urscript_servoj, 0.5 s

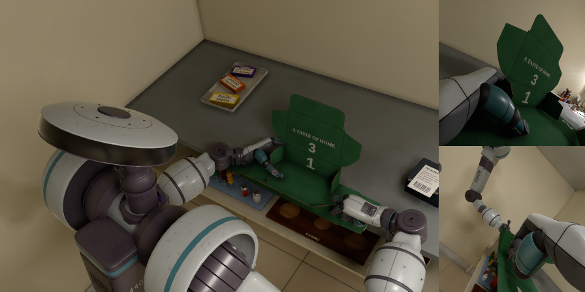R joints 24 31 -18 85 115 -82 -96, 562 -133 902, 5 71 -70, -19 69 70, 0, tips 30 55 100, 26 59 153, 8 54 93. L joints 13 24 -11 90 101 -37 -14, 655 132 881, 14 -92 -36, -97 -4 -26, 94, tips 34 -2 152, 30 -116 155, 6 -116 154. Torso joints 565. Base. Camera -254 -645 2215, 44 55 -71, 67 -73 -15
servoj([0.4203, 0.5387, -0.3152, 1.4877, 2.0132, -1.4252, -1.6734]) # right
rq_move(255) # right
set_thumb([0.030, 0.055, 0.100]) # right
set_index([0.026, 0.059, 0.153]) # right
set_middle([0.008, 0.054, 0.093]) # right
servoj([0.2191, 0.4141, -0.1833, 1.5644, 1.7582, -0.6497, -0.2466]) # left
rq_move(54) # left
set_thumb([0.034, -0.002, 0.152]) # left
set_index([0.030, -0.116, 0.155]) # left
set_middle([0.006, -0.116, 0.154]) # left
set_torso([0.565])
set_base([0.000, 0.000, 0.0000])

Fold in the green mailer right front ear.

servoj([0.5248, 0.4759, -0.4074, 1.4306, 1.9872, -1.3844, -1.4902]) # right
set_thumb([0.030, 0.055, 0.099]) # right
set_index([0.026, 0.059, 0.154]) # right
servoj([0.2148, 0.4030, -0.1730, 1.5484, 1.7743, -0.6685, -0.3078]) # left
rq_move(22) # left
set_thumb([0.016, 0.013, 0.148]) # left
set_base([0.000, 0.000, 0.0001])
